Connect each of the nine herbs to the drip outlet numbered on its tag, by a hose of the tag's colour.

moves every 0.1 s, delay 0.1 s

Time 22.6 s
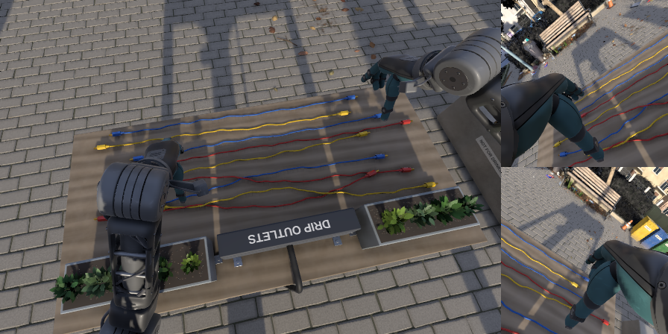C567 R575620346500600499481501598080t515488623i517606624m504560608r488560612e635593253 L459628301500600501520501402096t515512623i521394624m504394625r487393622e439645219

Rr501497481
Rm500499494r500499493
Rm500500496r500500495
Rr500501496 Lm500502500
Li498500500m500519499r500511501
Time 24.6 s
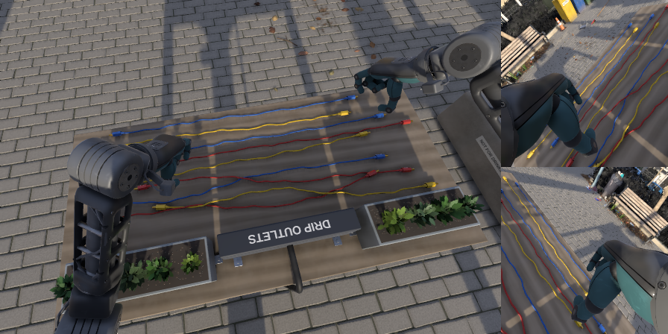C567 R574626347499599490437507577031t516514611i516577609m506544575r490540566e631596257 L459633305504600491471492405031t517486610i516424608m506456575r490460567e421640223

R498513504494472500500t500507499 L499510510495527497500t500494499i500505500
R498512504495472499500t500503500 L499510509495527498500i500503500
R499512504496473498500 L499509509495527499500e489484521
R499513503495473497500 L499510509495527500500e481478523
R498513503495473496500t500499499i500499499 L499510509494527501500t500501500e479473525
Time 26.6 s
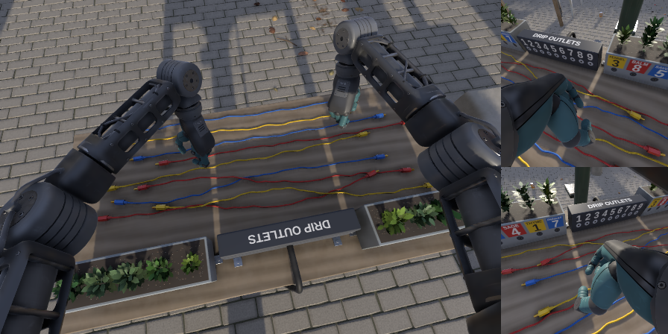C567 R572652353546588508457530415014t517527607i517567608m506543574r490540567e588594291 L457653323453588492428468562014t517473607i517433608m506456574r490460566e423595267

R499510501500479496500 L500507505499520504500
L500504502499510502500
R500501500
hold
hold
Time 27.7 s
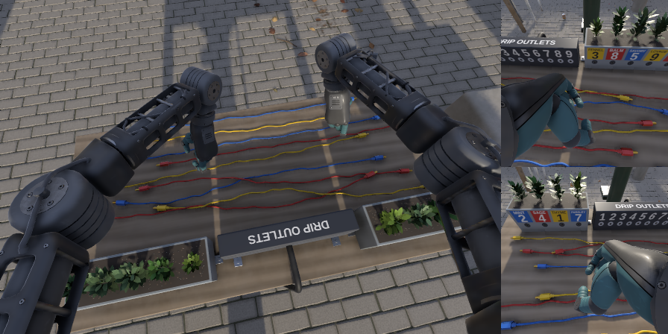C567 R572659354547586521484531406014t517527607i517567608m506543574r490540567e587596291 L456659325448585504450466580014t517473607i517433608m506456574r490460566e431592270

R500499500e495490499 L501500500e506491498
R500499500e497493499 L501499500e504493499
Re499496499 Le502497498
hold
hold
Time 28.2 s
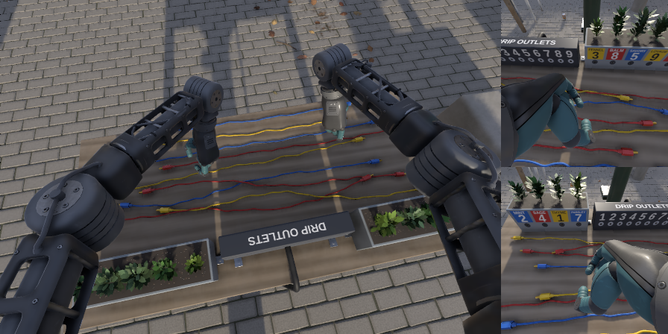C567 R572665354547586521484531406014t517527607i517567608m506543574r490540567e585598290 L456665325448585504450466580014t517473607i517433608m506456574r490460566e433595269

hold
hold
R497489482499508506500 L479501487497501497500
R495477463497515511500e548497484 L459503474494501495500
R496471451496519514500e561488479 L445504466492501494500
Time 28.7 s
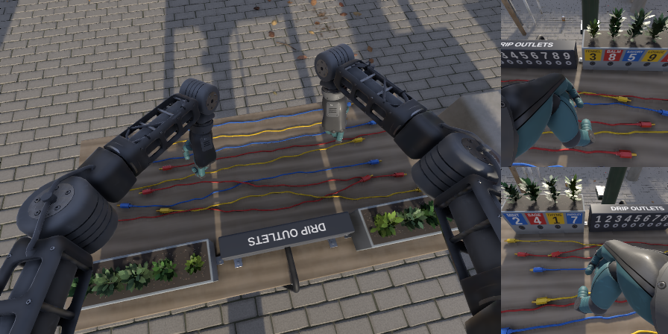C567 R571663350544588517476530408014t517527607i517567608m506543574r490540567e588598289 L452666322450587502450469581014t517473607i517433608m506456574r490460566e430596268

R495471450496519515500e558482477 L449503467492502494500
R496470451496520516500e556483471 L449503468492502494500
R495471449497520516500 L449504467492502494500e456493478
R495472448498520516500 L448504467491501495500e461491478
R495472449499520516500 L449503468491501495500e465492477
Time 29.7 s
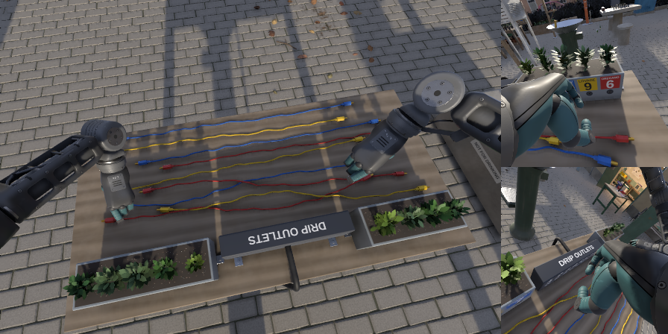C567 R565637303501600501419502441014t517527607i517567608m506543574r490540567e638581253 L405670291466592482452500588014t517473607i517433608m506456574r490460566e387593247

hold
hold
B501500499
L500500500 B506500490
B516500474
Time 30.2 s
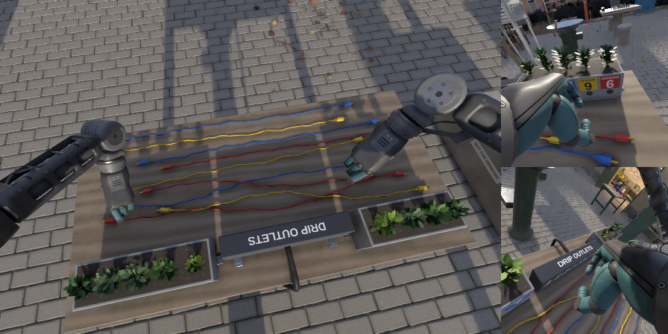C567 R565637303501600501419501441014t517527607i517567608m506543574r490540567e638580253 L405669291466592482452500588014t517473607i517433608m506456574r490460566e387593246

B529500456
B539501442
B544503434
B545505432
B541506436
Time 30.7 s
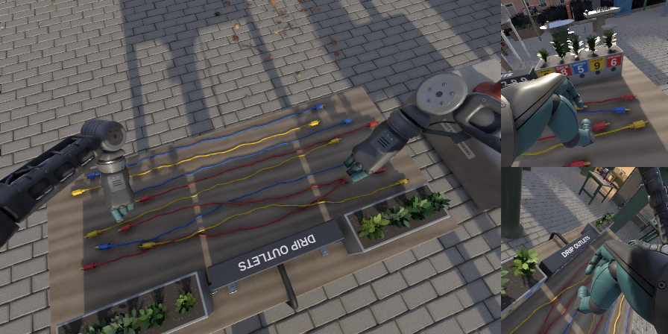C567 R565637303501600501419501441014t517527607i517567608m506543574r490540567e637580253 L405669292466592482452500588014t517473607i517433608m506456574r490460566e387593241

B534507447
B523506463
B511503481
hold
hold
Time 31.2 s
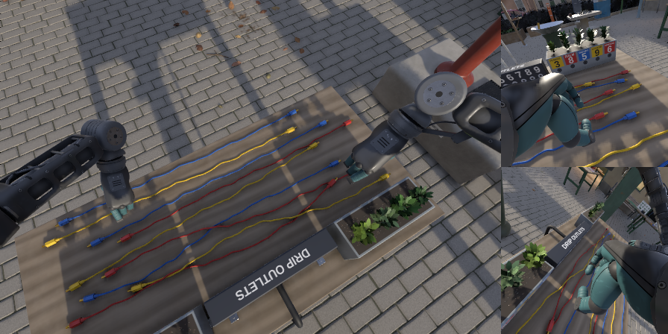C567 R565637303501600501419501441014t517527607i517567608m506543574r490540567e638580252 L405669292466592482452500588014t517473607i517433608m506456574r490460566e387593246

hold
hold
hold
hold
hold
L484518487
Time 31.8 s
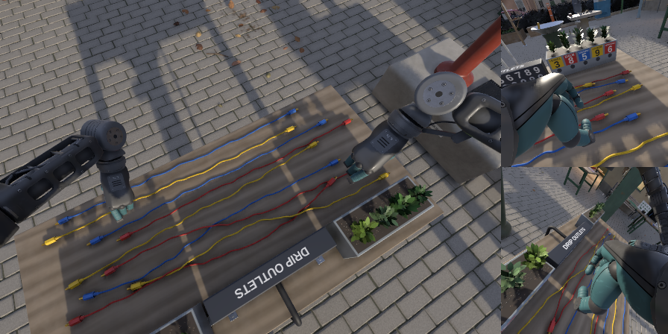C567 R565637303501600501419501441014t517527607i517567608m506543574r490540567e638580253 L405669291466592482452500588014t517473607i517433608m506456574r490460566e387593247

L467536474
L457547463499499500500
L461543467
L475528480
hold
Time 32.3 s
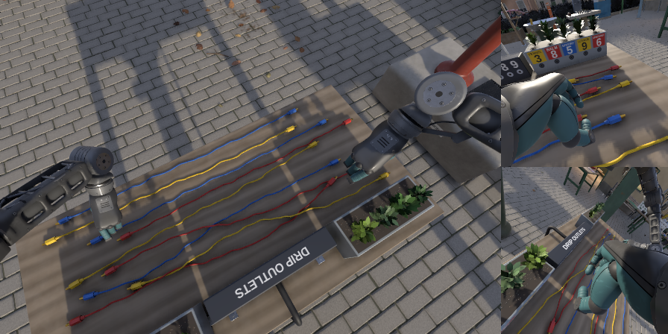C567 R565637303501600501419501441014t517527607i517567608m506543574r490540567e638580253 L390686280466592481451500587014t517473607i517433608m506456574r490460566e383598239

hold
L501500501
L498502499
L488511494
L479520489
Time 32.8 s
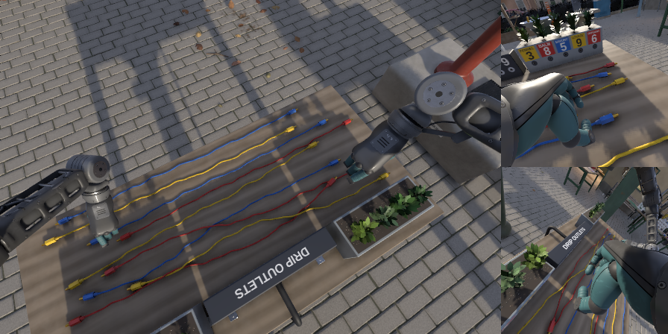C567 R565637303501600501419501441014t517527607i517567608m506543574r490540567e638580253 L387689278466592481452500587014t517473607i517433608m506456574r490460566e382599237

L480525489
L488524494500501501500e507508504
L496519498
L498512500
L499506499
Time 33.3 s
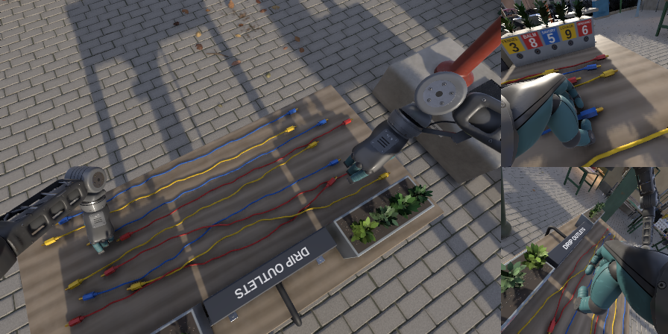C567 R565637303501600501419501441014t517527607i517567608m506543574r490540567e638580253 L380699274465592481452500588014t517473607i517433608m506456574r490460566e384602237

hold
hold
Lt500496501i500505500
L499501499
Li501505500
L501501498t500498500i501505500
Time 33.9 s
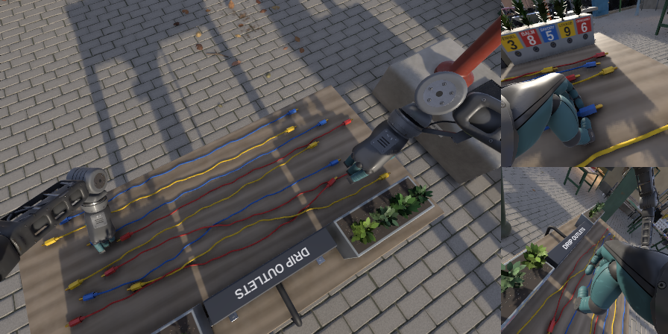C567 R565637303501600501419501441014t517527607i517567608m506543574r490540567e638580252 L380700274465592482452499588009t518470606i518436608m506456574r490460566e385603238

Lt500498500i501505500
Lt500499500i500503500
Lt500495498i501505497m500500499r500500499
Lt501488494i502511493m500500497r500500497
Lt501483491i503516490
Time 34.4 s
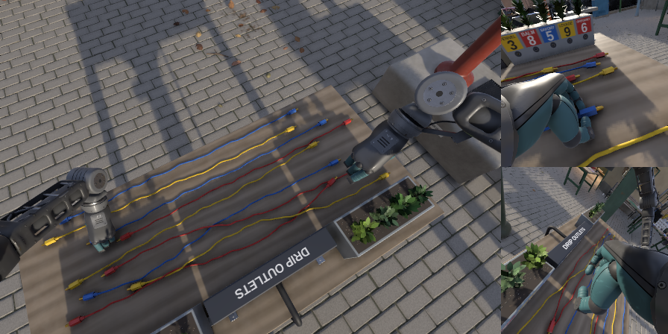C567 R565637303501600501419501441014t517527607i517567608m506543574r490540567e638580253 L380700274465592482452499588005t518469606i518440608m506456574r490460566e385603238

L500500500t501486493i502513492m500500497r500500497
Lt501489495i501510496m500500497r500500497
Lt501493497i498506498m500500497
Lt503491496i497508497m500500497r500500497
Lt502490495i501510496m500500497
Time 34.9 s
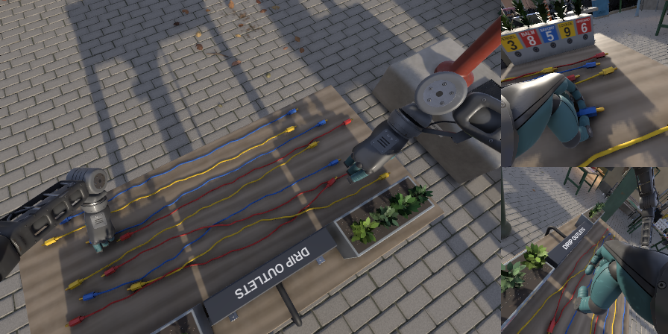C567 R565637303501600501419501441014t517527607i517567608m506543574r490540567e638580253 L380700274465592481452500588002t517467606i519442607m506456569r490459561e385603238

R504506503499495499500t500491501i499510500 L501495500t502488494i502511495m500500497r500499497
R511517509497486497500t498484509i497520513 L503484501500499500500t502487492i503513493m500500497r500499497
R517527515496478495500t499482515i498519516 L510468500500495500500m500500497
R519531517495474495500t499487513 L521454497500489500500t501491495i501508497m500499498r500499498
R521532516496474494500 L530445491499483500500t501492495
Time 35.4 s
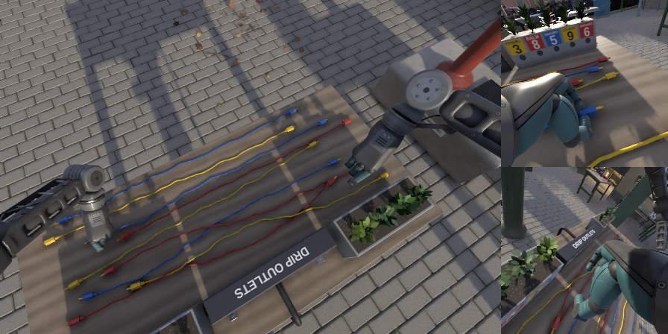C567 R569643306504600498430501428038t516512616i515586620m506543574r490540567e634585258 L382694274466592481450499587002t518467606i518442607m506456564r490458557e382600236

R521532516496474493500i500500501 L534442489499480499500t501490494i502509496m500499499r500498499e478474477
R521532516497474492500t500499501 L537442489499478499500t501488493i502511494r500499500e481476479
R520531516498474492500 L541445493500477500500t502486492i503513493e485480481
R521531515499474493500e480507518 L549456499499478500500t502485491i503514492e491488489
R521531515499473493500t500499500e481502518 L557472509499479500500t502483490i503516491e501497504
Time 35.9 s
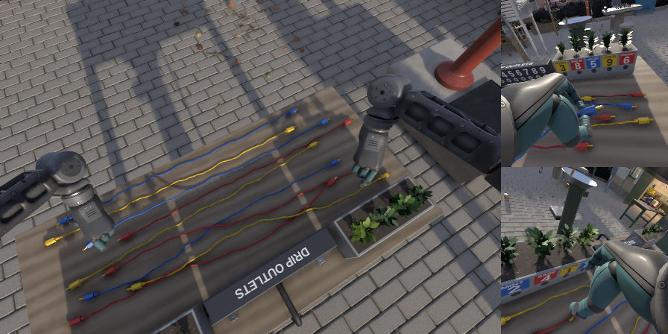C567 R580659314516599496469501405046t515505623i515589624m506543574r490540567e623594269 L400666269474592471424499565003t518466606i518442607m506455562r490457556e372588225

R522531516499473492500e482502516 L563489518499480499500e509506516
R521531516500474492500 L565501524500481499500e515512524
R521532515501474492500 L564508526500483500500e519514527
R521532514502474493500 L564511526500484500500e522515528
R521532514502474493500 L564511527501484500500e523515527
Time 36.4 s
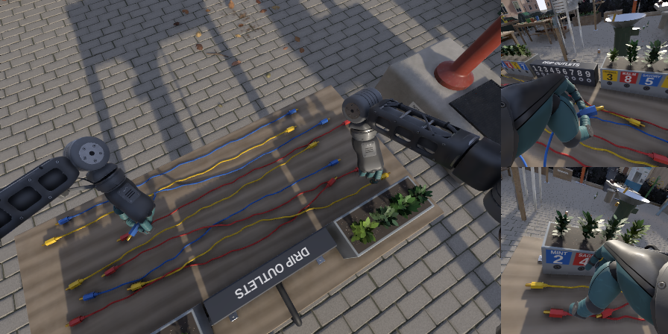C567 R591675322529596505516500401047t515504624i515589624m506543574r490540567e614597276 L431660277486592463407500536002t518466606i520442607m506455562r490457556e376591233

R520532514503474493500 L564511527501483500500e525515526
R516526512502479494500 L562511526501484500500e526514525
R509513506502488497500 L560512523501484499500e526513522
R503504502501496499500 L556512519501485500500
L550512513501486500500
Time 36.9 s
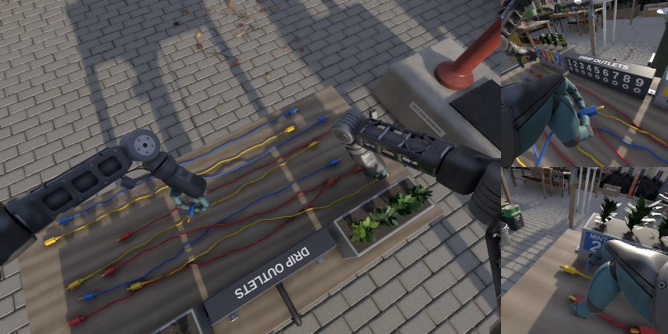C567 R600688329534592519551499414047t515504624i515589624m506543574r490540567e610600277 L463665290497592461400500509002t518466606i520442607m506455562r490457556e389598246

L544513507501488500500
L537513503501489500500
L534512501501490500500e512507506
L531511499501491500500t503484490i502514492e511505505
L529511498501492500500t503488493i501510495e511506505
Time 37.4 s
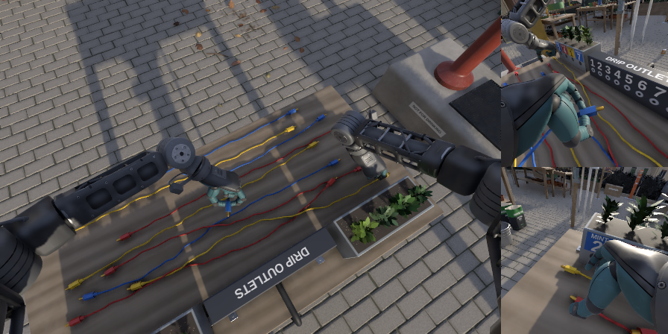C567 R600688329534592520552500414047t515504624i515589624m506543574r490540567e610600277 L486671294505592462401500487002t518466606i520442607m506455562r490457556e399603251

L529511498500492500500t502493496i501506498r500500499e511507503
L529511498500492500500i501506498e512507504
L529510498500491500500e512506504
L528511498501491500500r500500501e512506504
L529511497501492500500e514506505
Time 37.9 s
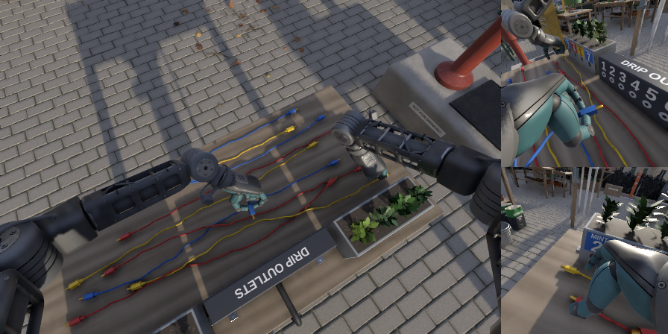C567 R600688329534592520551500414047t515504624i515589624m506543574r490540567e610600277 L501676293510592463404500473003t519467606i518441608m506455562r490457555e405607254

L529511498501492500500
L529511498500491500500
L529511498500491500500
L529511498500492500500
L526513496501493500500
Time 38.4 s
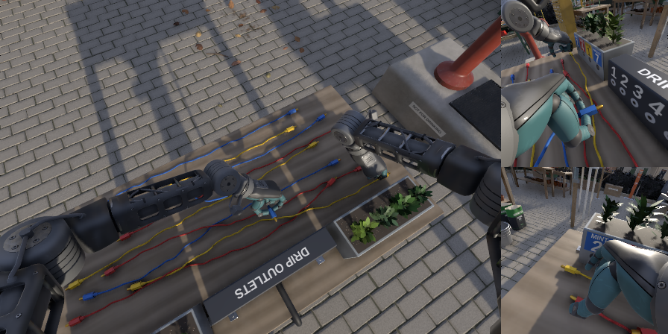C567 R600688329534592520551500414047t515504624i515589624m506543574r490540567e610600277 L516682292516592465409500459003t519467606i518441608m506455562r490457556e413610256

L522516493501494500500
L515516491
L507509495e506501501
hold
hold
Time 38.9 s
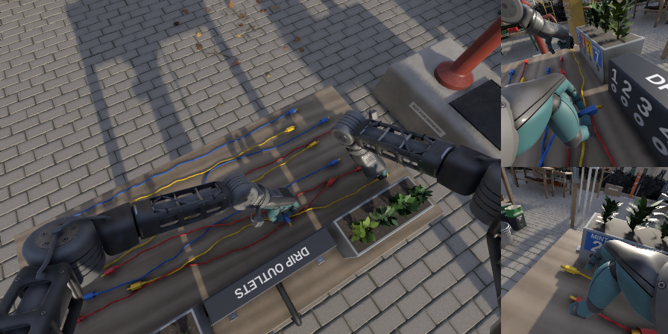C567 R600688329534592520551500414047t515504624i515589624m506543574r490540567e610600277 L526689289519592467412500452003t519467606i518441608m506455562r490457556e420613257

L500500500
hold
L502501497t499493496
L506505491501501501500
L510508486501502501500
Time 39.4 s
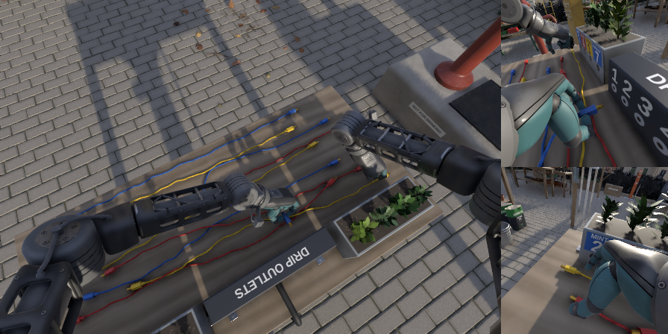C567 R600688329534592520551500414047t515504624i515589624m506543574r490540567e610600277 L526689289519593467412500452003t519467606i518441608m506455562r490457556e420613257

L512508484502502501500
L511506485501502501500
L508503487
L506501489
L505500490
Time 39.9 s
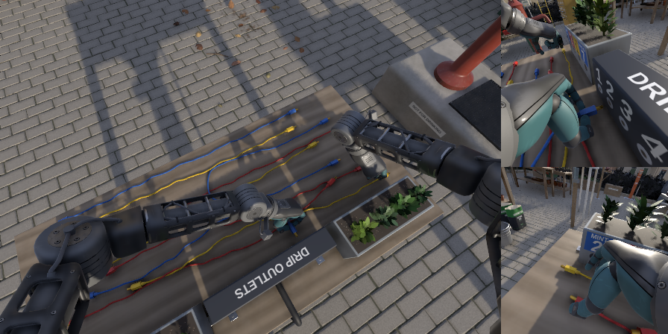C567 R600688329534592520551500414047t515504624i515589624m506543574r490540567e610600277 L531692282516593468411500454003t518467606i518441608m506455562r490457556e423615257

L505500491
L505500492
L504500494t501492495i502509495
L503501494t501490494i502511494
Lt502489494i502512494
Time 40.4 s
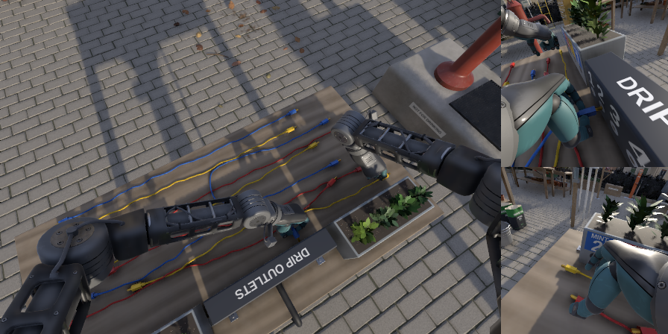C567 R600688329534592520551500414047t515504624i515589624m506543574r490540567e610600277 L533692279516594469411500454003t517466606i518441608m506455562r490457556e423615256

Lt503487493i503513493
Lt503485492i503515492
L500501498t503484490i503516491
L495500507t503482490i503517491
L492500512i503517491
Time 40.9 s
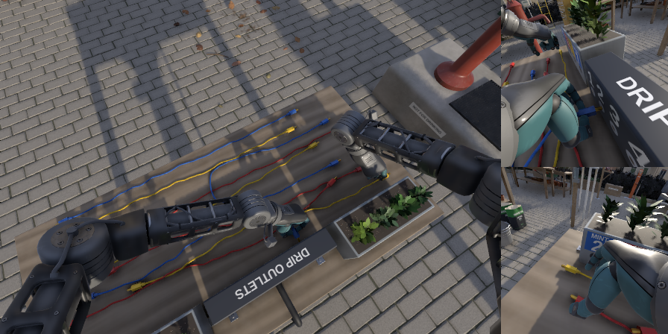C567 R600688329534592520551500414047t515504624i515589624m506543574r490540567e610600277 L533692279516593468411500454002t517466606i519442607m506455562r490457556e423615256

L494500511501500500500t503484491i502516492
Lt502488493i501512494r500500499
Lt502492496i501508497
hold
L499500500
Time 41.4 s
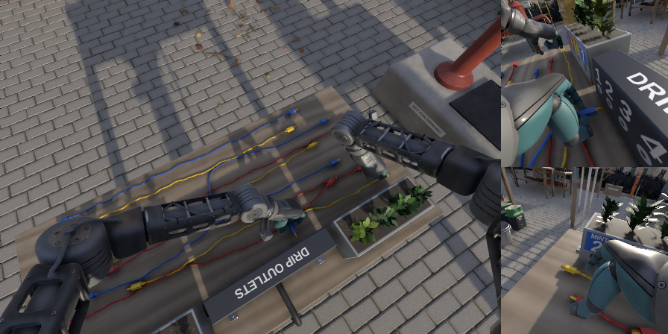C567 R600688329534592520551500414047t515504624i515589624m506543574r490540567e610600277 L531692282516594469411500454003t518466606i518442608m506455562r490457555e423615257

hold
L500500500500499500500
L501500498500495501500
L501499497501491501500e495498500
L500499497
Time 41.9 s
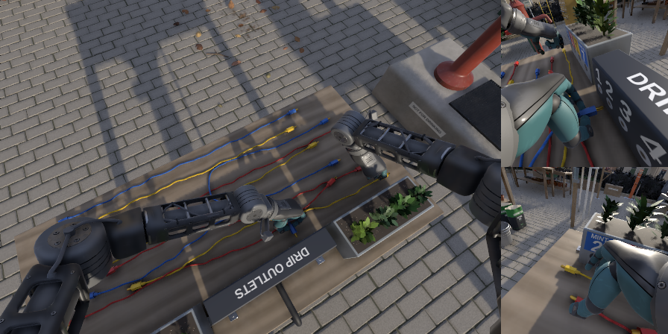C567 R600688329534592520551500414047t515504624i515589624m506543574r490540567e610600277 L531692282517594469412500452003t518467607i519442608m506455562r490457555e422615257

L500499499501497500500
L500500501
hold
hold
L501500498
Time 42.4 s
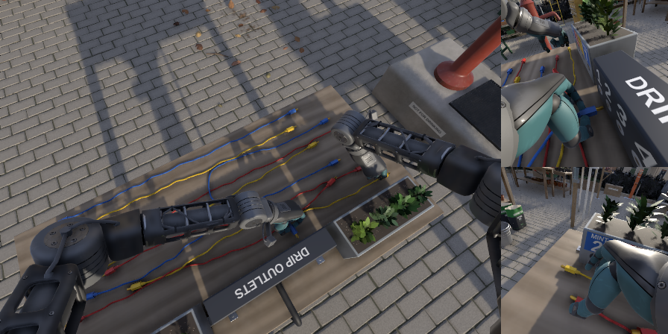C567 R600688329534592520551500414047t515504624i515589624m506543574r490540567e610600277 L531692282518594471415500447003t518467607i519442608m506455562r490457555e421614256

L503500496500501500500
L504500494
L504500493
L504500493499500500500
L504500493
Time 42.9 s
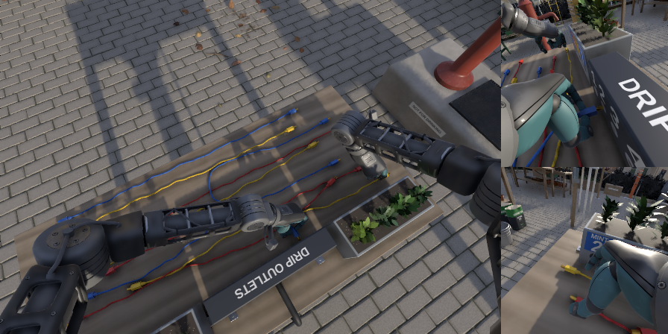C567 R600688329534592520551500414047t515504624i515589624m506543574r490540567e610600277 L533692279518594471415500447003t518467607i519442608m506455562r490457555e422615256

L503500495
Lt502490494i502510494r500500501
Lt502488493i502512493
Lt503486492i503513492
Lt503482490i503517490m500500501
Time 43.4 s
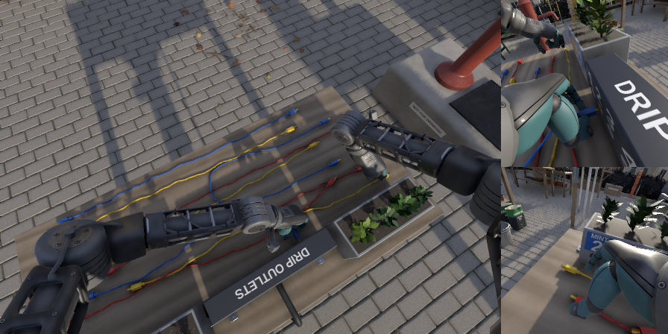C567 R600688329534592520551500414047t515504624i515589624m506543574r490540567e610600277 L533692278518594470415500447003t517466606i518442608m506455562r490457556e422616256

L502502494500498499500t505475483i506523483
L503502491500496499500t505474482i506524483
L504502490499496500500t505473482i506524482
L505501491499497500500
L506500489499498499500
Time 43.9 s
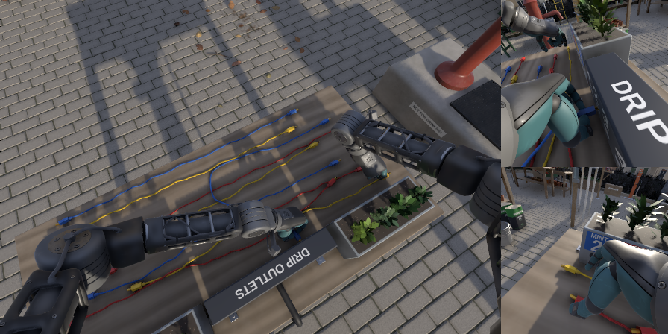C567 R600688329534592520551500414047t515504624i515589624m506543574r490540567e611600277 L533692277520594471418500443001t517465605i518442608m506455563r490457556e421618254

L506501487499498499500
L507501486499498499500
L508501485499498500500
L507501485
Lt506475483i506525481m500500499
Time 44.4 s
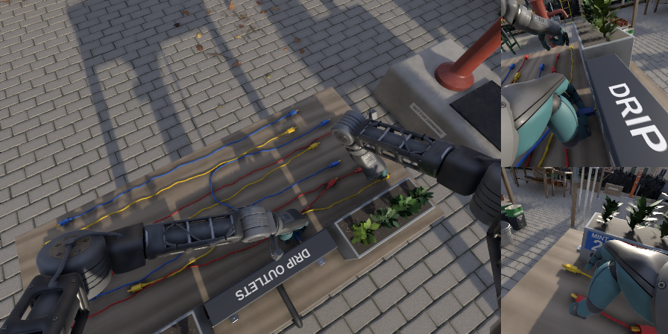C566 R600688329534592520551500414047t515504624i515589624m506543574r490540567e611600277 L534692275521593471420500439001t516464605i518442608m506455563r490457556e421620251

hold
hold
L501501497
L498500503
L497500505500500500500
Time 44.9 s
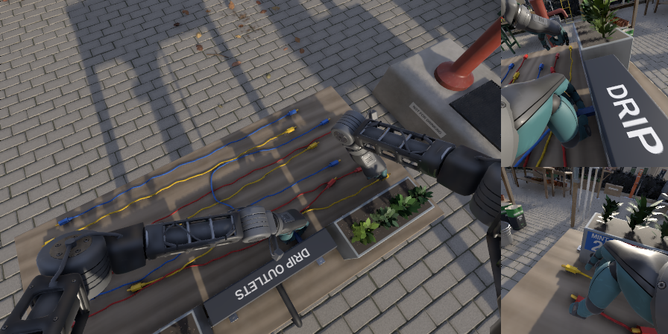C567 R600688329534592520551500414047t515504624i515589624m506543574r490540567e610600277 L534692275522593471420499440001t516465605i518442608m506455562r490457556e421620252

hold
Lt504478486i505522485r500500499
Lt504479487i505521486
R502500501 Lt504476483i505524482
R516502502500502500500 Lt504475482i506525481
R530505503500503500500 Lr500500501
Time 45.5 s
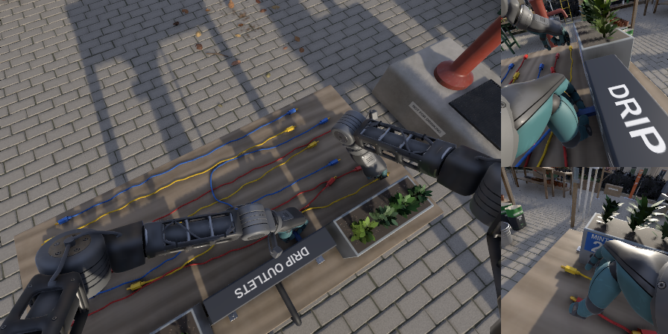C567 R601688329534592520551500414047t515504624i515589624m506543574r490540567e610600277 L534692276522593471420499440001t517465606i519442608m506455562r490457555e421619252

R528513503
R515519502500501501500
R504519501
R501512501
R499506502
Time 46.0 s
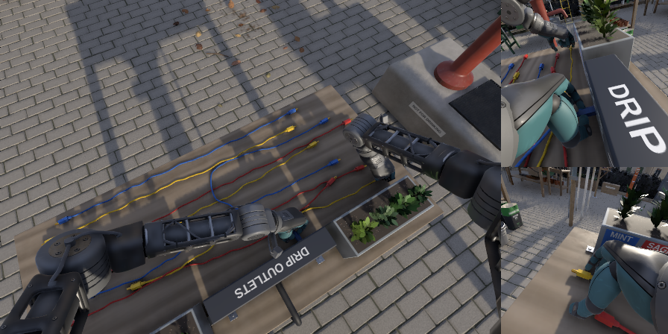C567 R610695329534592519549500413047t515504624i515589624m506543574r490540567e611602276 L534692276522593471420499440001t516465606i519442608m506455562r490457556e421619252

R497501504
R495499508
R493499511
R492500513
R493500513
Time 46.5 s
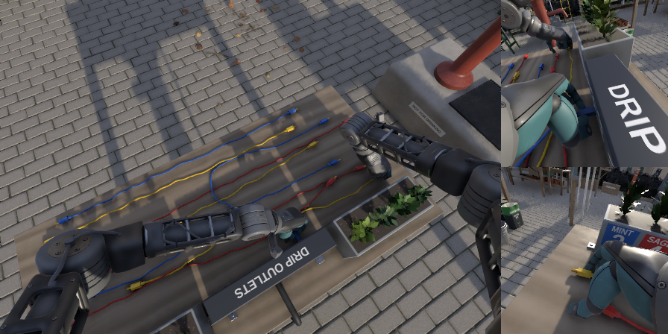C567 R608696332534592519549500413047t515504624i515589624m506543574r490540567e607603278 L534692276522593471420499440001t516465606i519442608m506455562r490457556e421619252

R493500513
R493499512
R495499508
hold
R500500501
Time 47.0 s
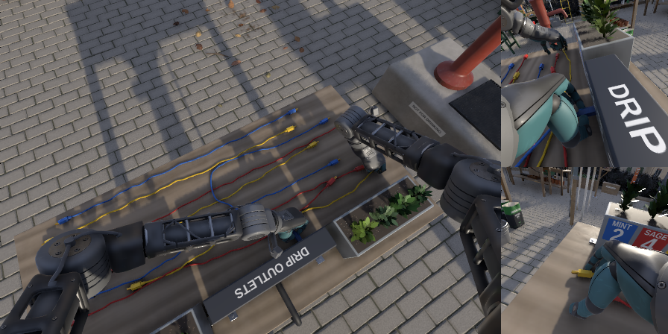C567 R606696337534592519549500413047t515504624i515589624m506543574r490540567e601605281 L534692276522593471420499440001t516465606i519442608m506455562r490457556e421619252

hold
R500499500t500502498i500497495
R500493499501501499500t501508492i501488484
R501487498501502499500t500511484i501489485
R500490495t500510485i501491490
